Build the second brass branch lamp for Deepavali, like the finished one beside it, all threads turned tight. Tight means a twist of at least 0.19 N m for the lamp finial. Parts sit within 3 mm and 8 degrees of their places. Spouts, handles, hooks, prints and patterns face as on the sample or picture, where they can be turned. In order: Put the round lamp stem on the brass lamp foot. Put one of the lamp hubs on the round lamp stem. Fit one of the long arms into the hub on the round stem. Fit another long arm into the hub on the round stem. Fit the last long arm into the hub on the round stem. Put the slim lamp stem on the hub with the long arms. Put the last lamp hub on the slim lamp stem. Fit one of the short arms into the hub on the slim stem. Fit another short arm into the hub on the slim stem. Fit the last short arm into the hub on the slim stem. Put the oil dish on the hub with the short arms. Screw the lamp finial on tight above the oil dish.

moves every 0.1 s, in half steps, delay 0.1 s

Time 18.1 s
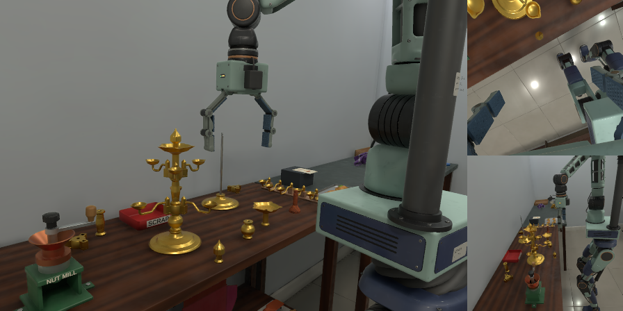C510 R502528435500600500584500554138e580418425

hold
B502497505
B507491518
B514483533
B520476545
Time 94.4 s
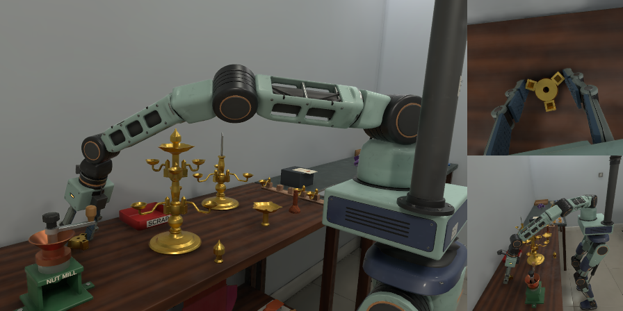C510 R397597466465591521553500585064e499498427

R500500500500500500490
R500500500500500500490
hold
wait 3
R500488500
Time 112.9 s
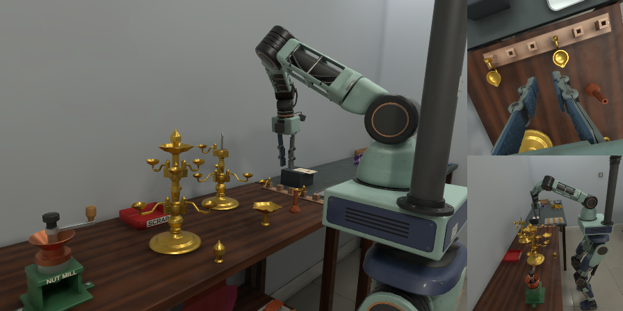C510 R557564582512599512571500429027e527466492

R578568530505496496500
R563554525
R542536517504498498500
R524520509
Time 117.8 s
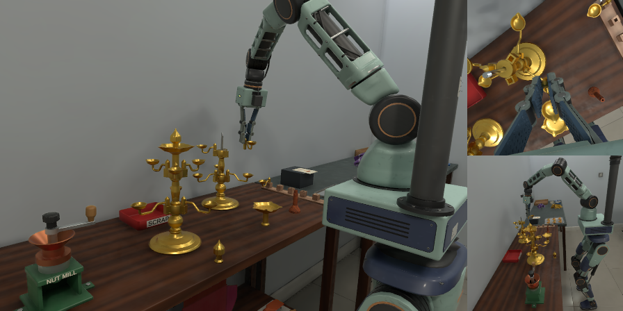C510 R509536560491599514587501550011e535441468

R448484490498476501500e489510500
R467494494498484501500e488510503
R484498498e496504502
hold
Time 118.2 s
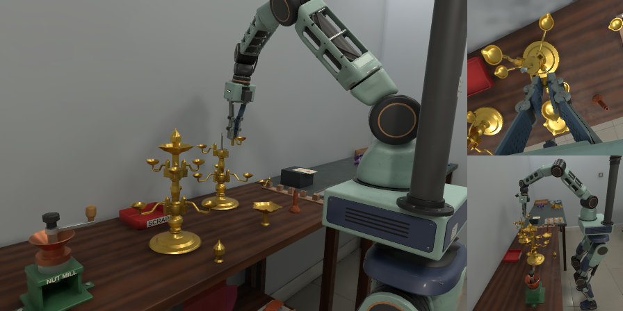C510 R499534558489599512578501563011e533442468

R502500499
hold
R499500498
R489502494499502498500
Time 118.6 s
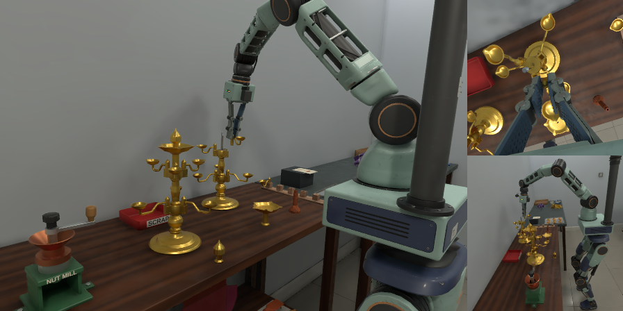C510 R499534558489599512578501563011e533442468

R477506488499506498500
R475516487
R481522491498504501500
R489524496
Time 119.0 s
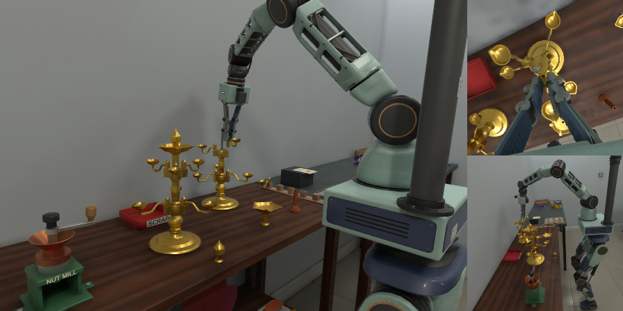C510 R495536555490599512580501561011e531443467

R496522500
R498520501
R500518500
R503520501500496500500
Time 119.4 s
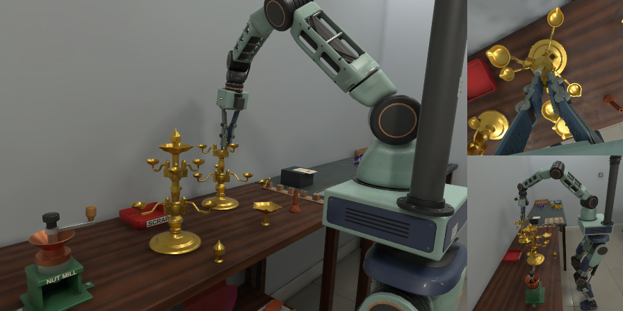C510 R494541555489599511580502560011e529445468

R503520501500492500500
R503512501
hold
hold
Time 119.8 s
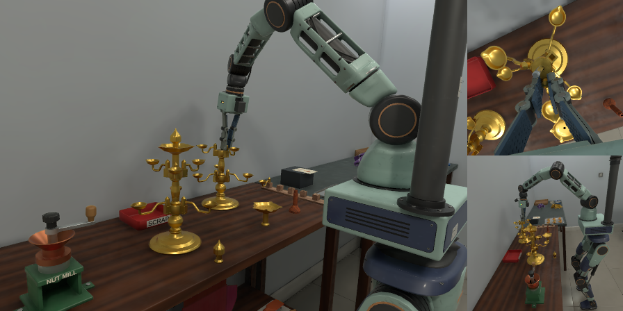C510 R494543555488599511578502563011e529446469

R500504500499504498500
R500502500499508498500
R497500499499516498500
R494500496500524500500
R494500496500530500500
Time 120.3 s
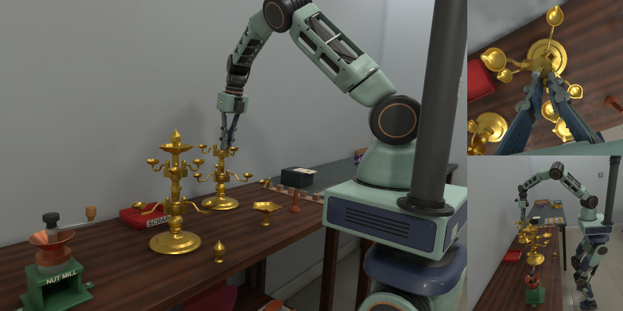C510 R494543555490599511581502559011e528446468

R494500496500532500500
R492500497500534500500e478514483
R492500497500534500500
R492500497500532500500
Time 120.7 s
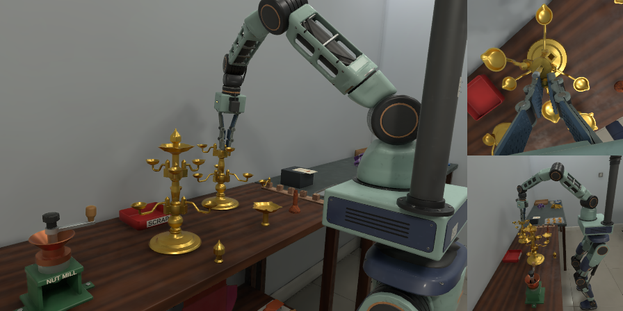C510 R493543554492599514592502540011e525448465

R493502499500526500500
R496502500500518500500
R497504499500512500500
hold
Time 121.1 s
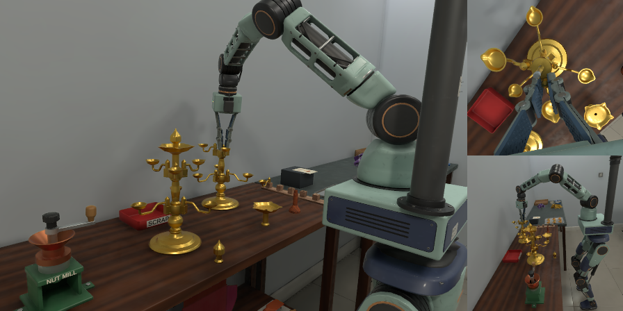C510 R491543554496599515598501518011e522451463

hold
R498506501498500501513
hold
hold
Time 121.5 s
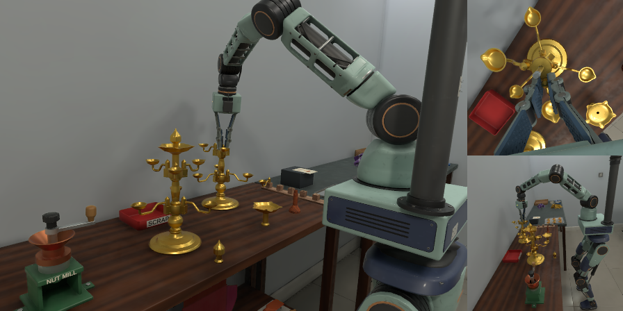C510 R491543554496599515599502515012e522451463

R500500500
R502496499
R500484500
R499472498
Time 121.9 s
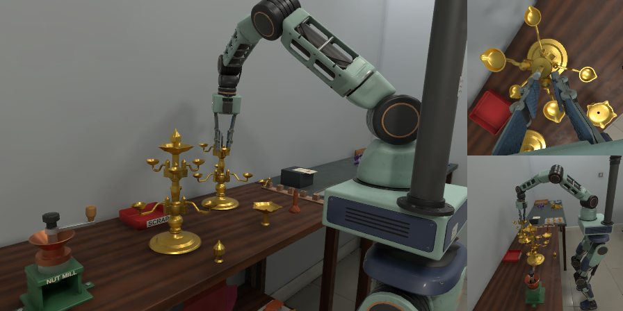C510 R491544554496599515599502515024e522451463

R503464488500504500500
R509462475500508500503
R522464465502516499500
R538468466501522497500
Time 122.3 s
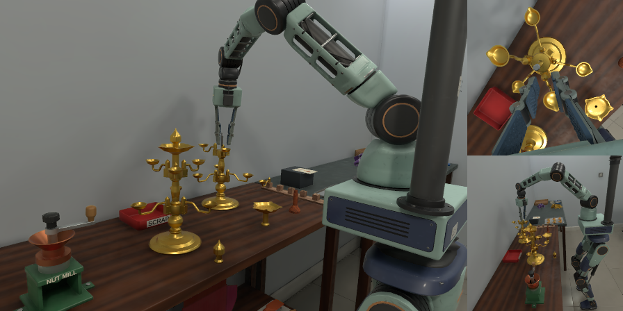C510 R492537551496599515599502512027e524447460

R554480499501526497500e506490484
R563494540500528500500e497508519
R560514570500530500500
R552532580501532497500
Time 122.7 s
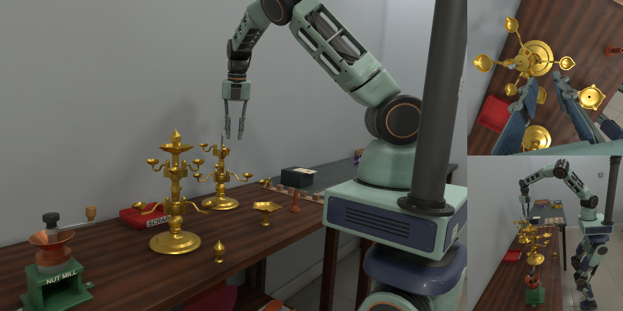C510 R502532551500599517600502494027e526445456

R541552580501534497500
R530566576502534499500
R524574572504534498500
R519578570504534498500
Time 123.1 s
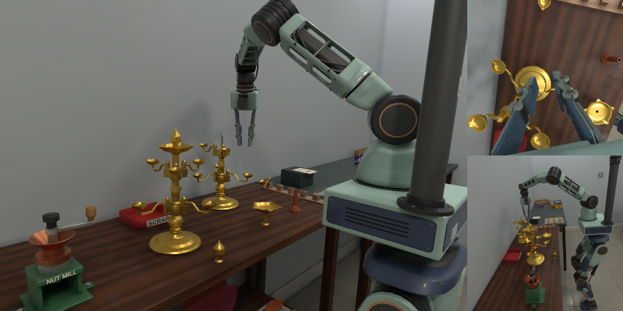C510 R512542568505598516595500469027e522455471

R518576573504534498500
R522574577504534498500e497584573
R519568575504532500500e506580569
R516562567502530499500e516578569
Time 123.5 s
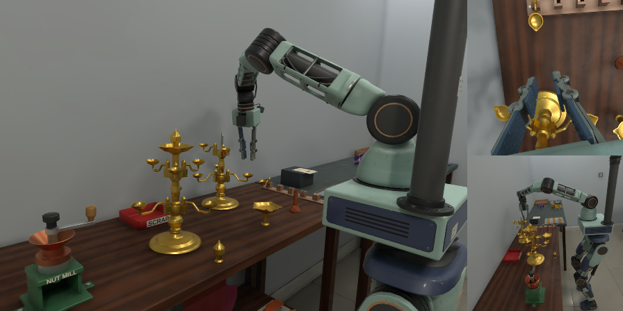C510 R516556582511598516586499448027e519472487

R510544550502522499500
R505530533503514501500
R501512513
hold
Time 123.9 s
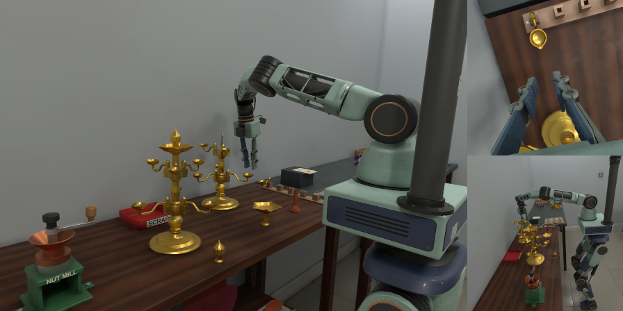C510 R519569595515598514573499432027e523485499

hold
R498500501
hold
hold
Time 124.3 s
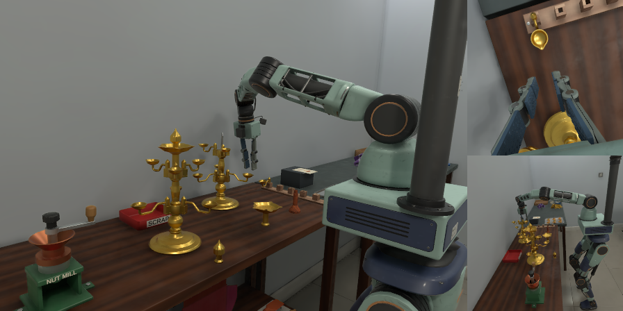C510 R519569595514598515573500432027e523485499

hold
B500497500
B500490500
B500482500
B500476499
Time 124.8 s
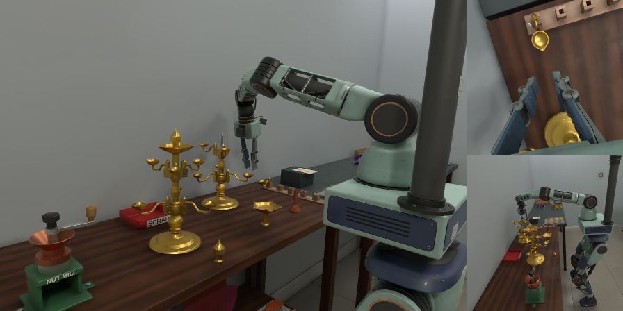C510 R519569596514598515573500432027e524486500

B499472499
B499468500
B500466500
B500466499
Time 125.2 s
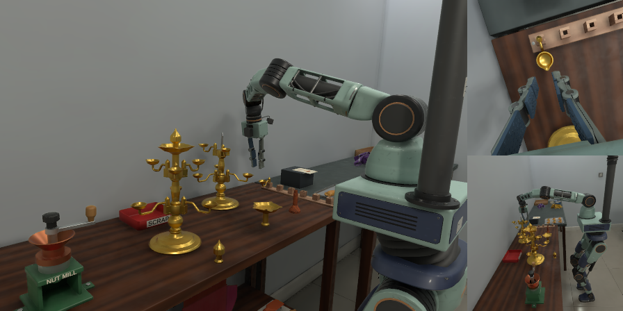C510 R529569605514598515573500431027e533486509

B500469499
B500473500
B500478500
B500484500
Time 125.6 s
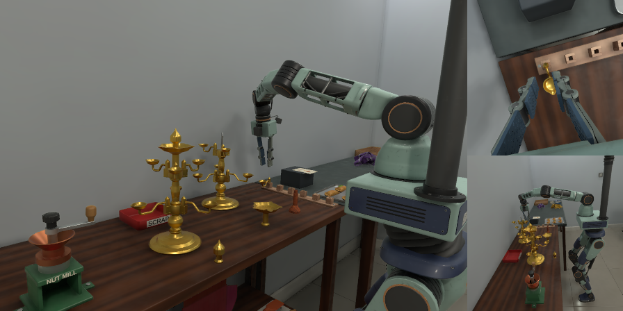C510 R538569614514598515573500431027e542486519

B500490500
hold
hold
hold
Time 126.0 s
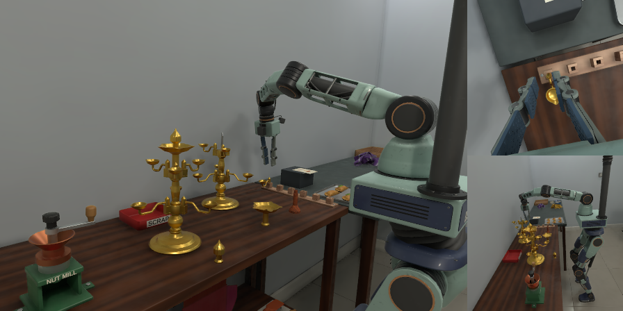C510 R542569619514598515573500431027e546486523

hold
hold
R500508500
R501518502
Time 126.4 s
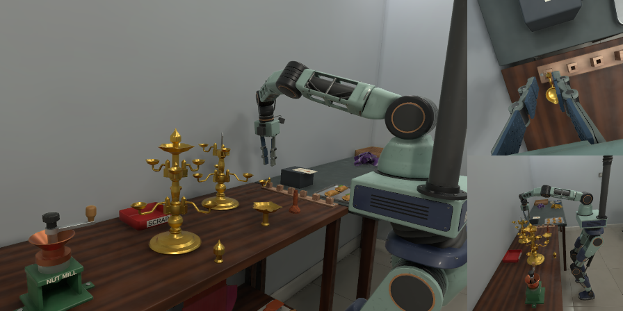C510 R541569619514598515573500431027e545486523

R502534504
R502544504
R499536503
R501524502
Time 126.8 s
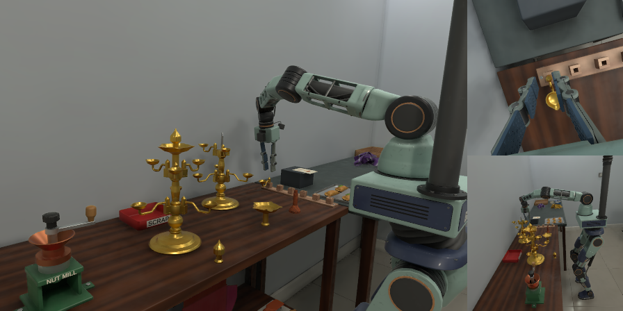C510 R542577619514598515573500431027e545489524

R500512500
R500504500
hold
hold
R500508496
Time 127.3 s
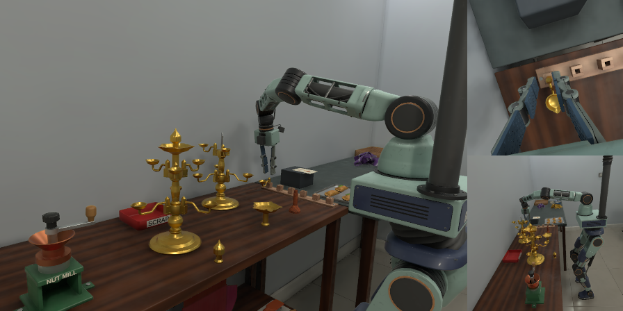C510 R542579619514598515573500431027e545490524

R501518493
R501530493500498500500
R500538496
R499534498
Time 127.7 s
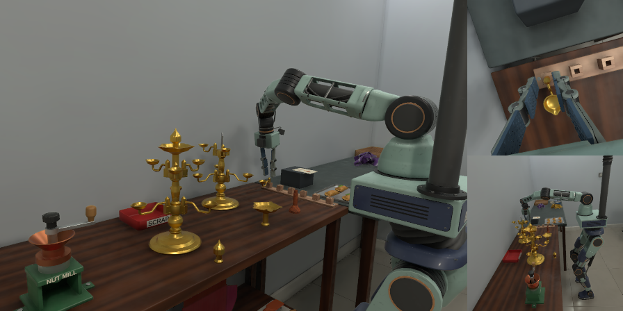C510 R542583618514598515573500432027e545491524

R500524500
hold
hold
R500500500500500500473
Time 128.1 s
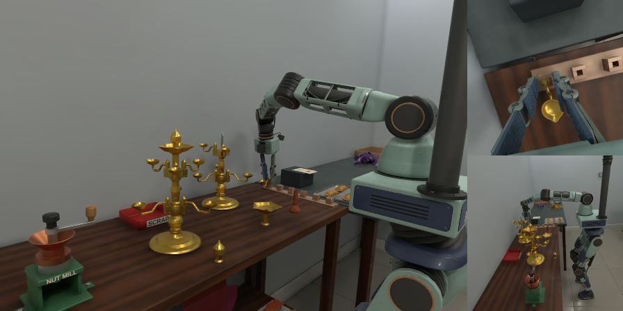C510 R542588618514598515573500432027e544494524

hold
hold
hold
hold
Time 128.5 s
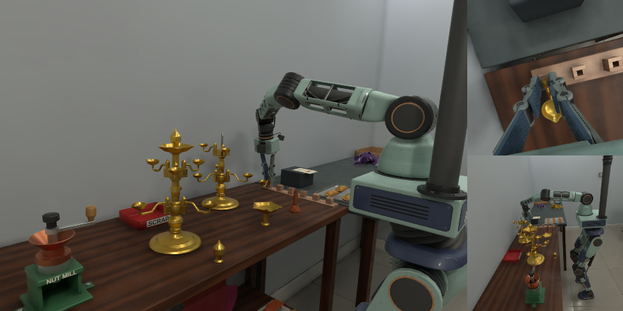C510 R542588618514598515573500432016e544494524

hold
hold
hold
R500486500
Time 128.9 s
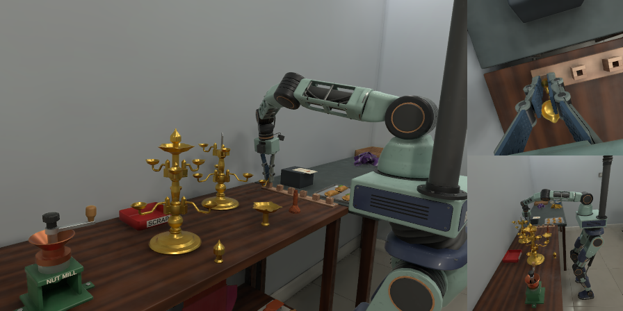C510 R542588618514598515573500432011e544494524

R500470500
R497458497500498500500
R492456492500492500500e493474483
R483466481500480500500e485472474
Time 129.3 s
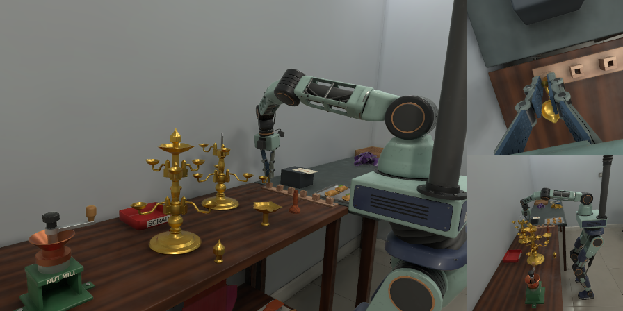C510 R542583618514598515574500433011e544491523

R474476470500468500500
R468482466500464500500
R467478464498462501500
R470478465498462501500
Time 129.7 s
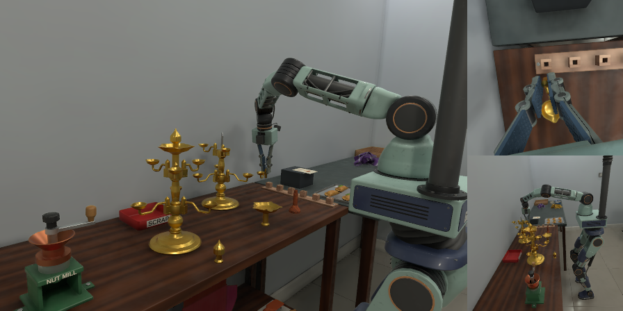C510 R537577612510598518586501449011e541483516

R471476469500460500500
R471474469500460500500
R471472469498460501500
R473472472498462501500e503466477
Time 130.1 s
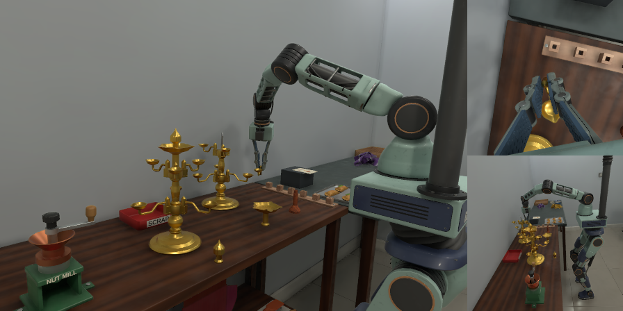C510 R530572605504598520597501477011e540473509

R476472473498462501500
R476470475498462501500
R479470476498462501500
R480470478500460500500
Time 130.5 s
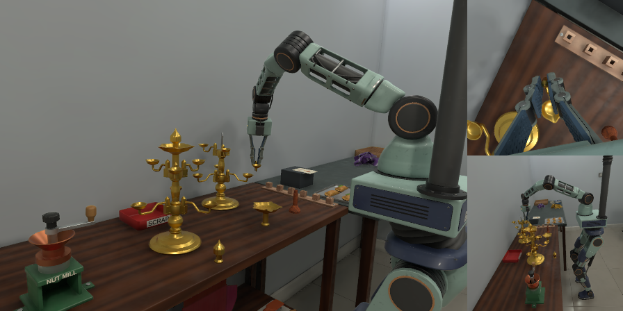C510 R525565599498598519600501506011e542466505

R478470479500460500500
R480472478498462501500
R481474480498462501500
R481472482500462500500
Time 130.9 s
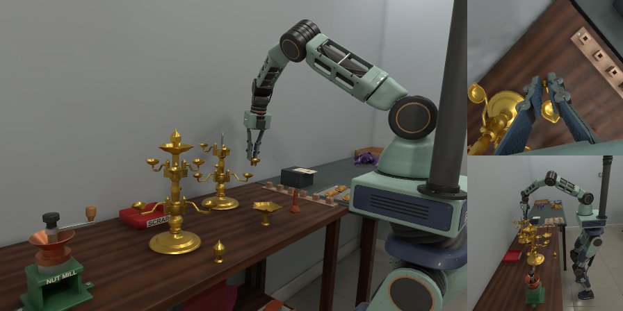C510 R520559595492598517594501535011e545458502

R480472483500460500500e514480492
R481474482498460501500e513484494
R480474483498460501500
R482474484500462500500
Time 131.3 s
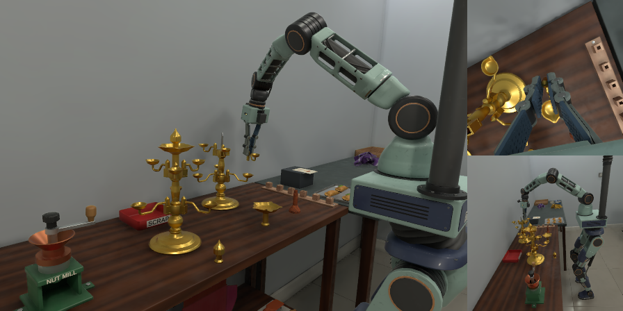C510 R516553590487598514579501561011e548454501

R481476482500462500500
R481476482500462500500
R482478484500462500500
R482478484498460501500
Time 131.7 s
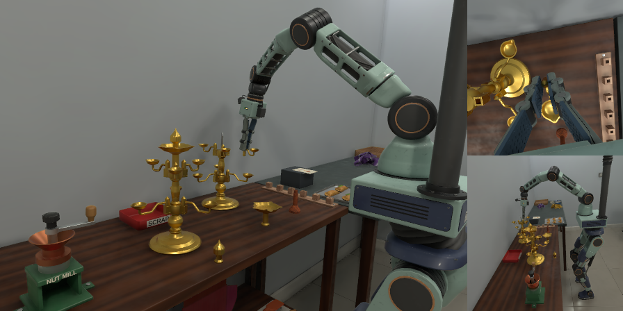C510 R512549587484598510561502579011e551451501

R482478484498460501500
R480480484500462500500
R480480483500462500500
R481482482499462498500
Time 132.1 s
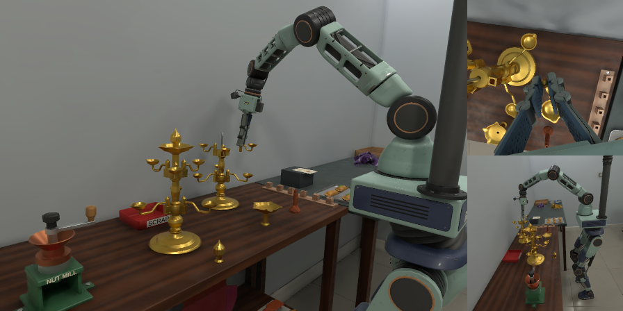C510 R508543583482598504532502595011e554449503

R481482482500460500500
R482482484500460500500e499504503
R481482482500462500500
R480484483499462498500
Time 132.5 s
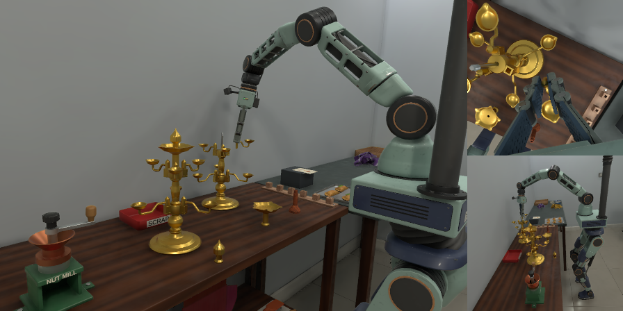C510 R504539579482598499503502600011e555449504

R481486482500460500500
R481486482498460501500
R481486482500462500500
R480488483500462500500
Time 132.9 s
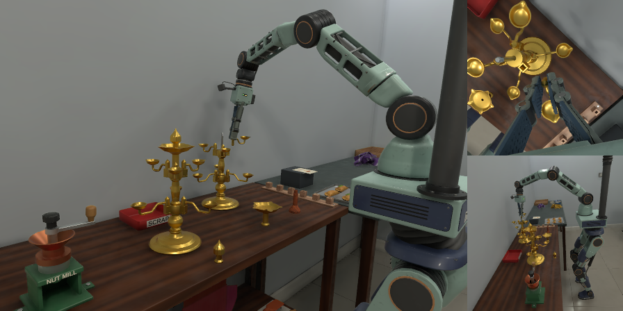C510 R500536575484598493473502596011e555450505

R479488481500460500500
R481490482500462500500
R481494482500466500500
R486496487500476500500
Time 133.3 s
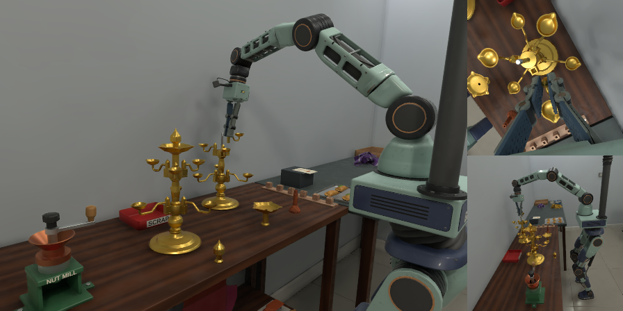C510 R495534571487598489447502585011e554453507

R491498493500484500500
R497500497
R500500500500498500500
hold
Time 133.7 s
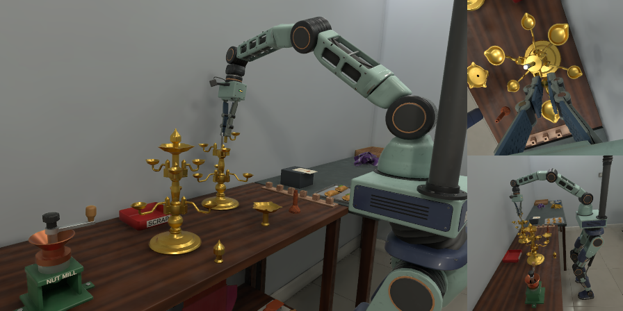C510 R493533569488599487436503577011e553454508

hold
R505502487500496500500
R509508475500492500500
R509518475500492500500
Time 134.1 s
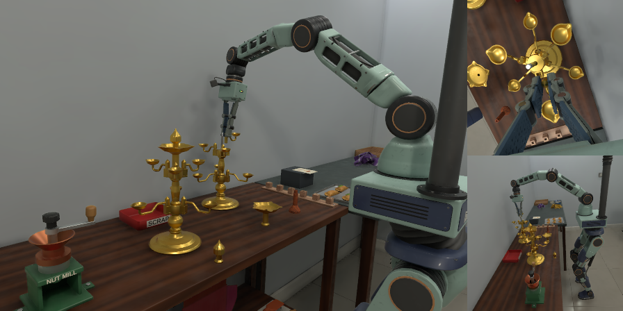C510 R494534568489598487434503575011e553453507

R506524484499494498500
R501526493
R498520496
R499518498e493504494
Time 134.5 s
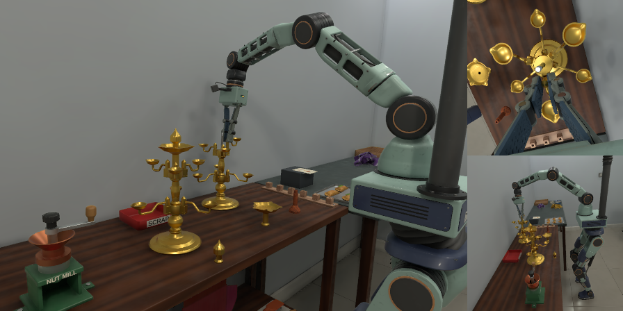C510 R495539565490599486432503573011e553451505

R502520499500504500500
R502522499500508500500
R502518499502508499500
R502510499502506499500
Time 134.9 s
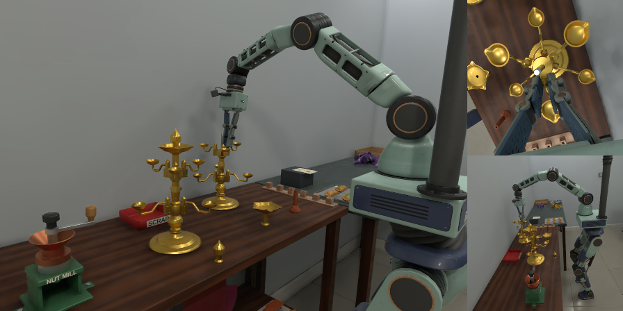C510 R495543564489598486434503575011e552452504

hold
hold
hold
R500504500500500500513
hold
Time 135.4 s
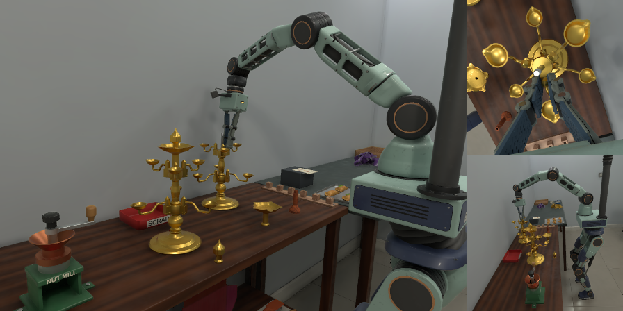C510 R495543564489599487436502576011e552452504

R500502500
hold
R500490500
R500478500
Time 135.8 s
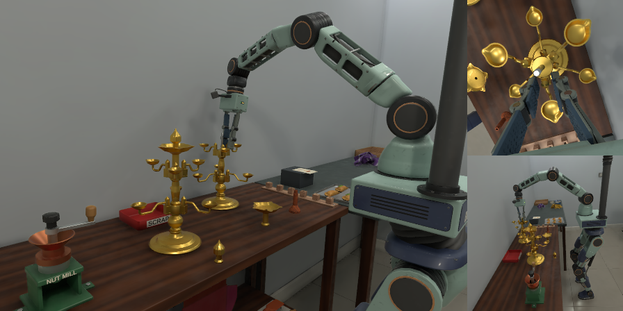C510 R495544564489599487436503576024e552452504

R504460500498498501540
R515444500496496502540
R537444495497494503540
R565462483496490506540
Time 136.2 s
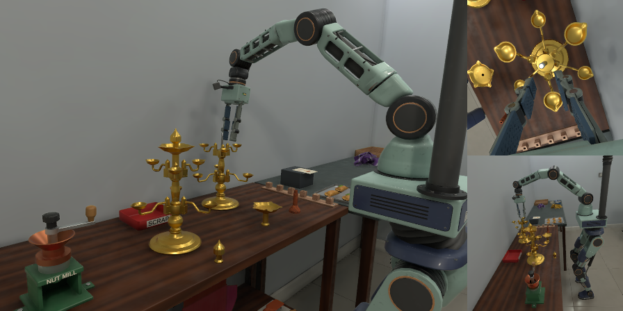C510 R497534564488598486434503575042e555449504

R584492466494486507540
R584518447492486508540e551448467
R568538430492486508534e543456464
R553550421492486508500e535466470
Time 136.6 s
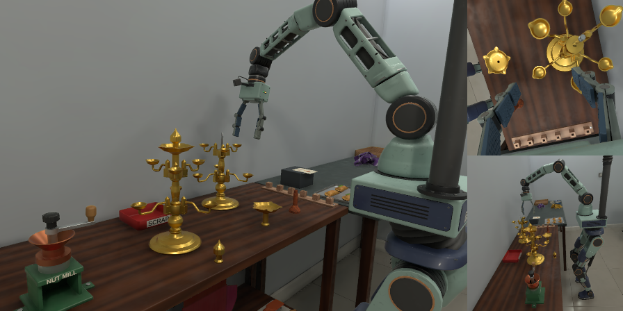C510 R514534555484597481427502569098e566438498

R540560420492486506500
R528568418492484506500
R517570423492484506500
R513576425490484507500
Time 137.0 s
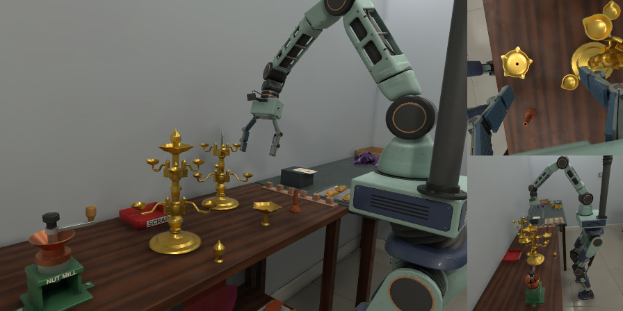C510 R522548538481594473420501560110e572432493

R511580428490484507500
R513582429490484507500
R515580433490484507500
R518578440492484506500
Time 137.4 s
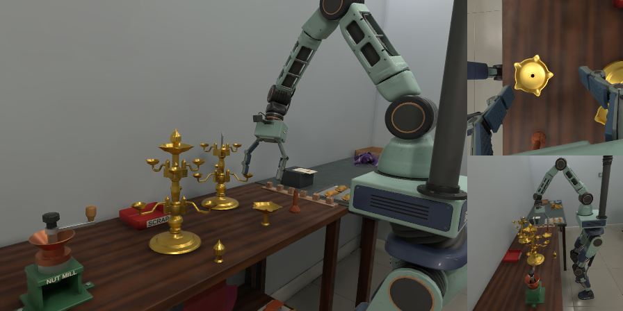C510 R525565522480591464413501549110e570434497

R517564454493488505500e478526525
R513544468494492502500
R507524482496496502500
R503508492498498501500
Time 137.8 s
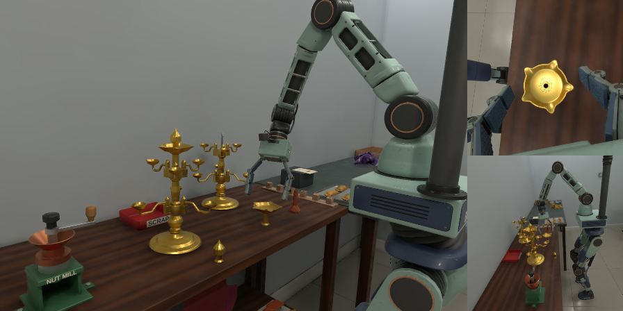C510 R528577513481589458409500542110e566440502

R502500499
hold
hold
R498510496
R497520493
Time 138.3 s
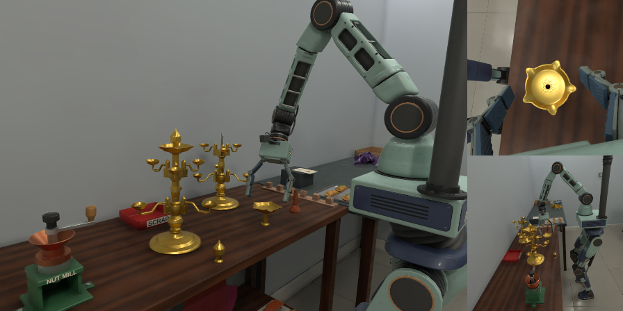C510 R528578512481588457409500542110e565440503

R498534494
R499542498
R500536500
R500522500
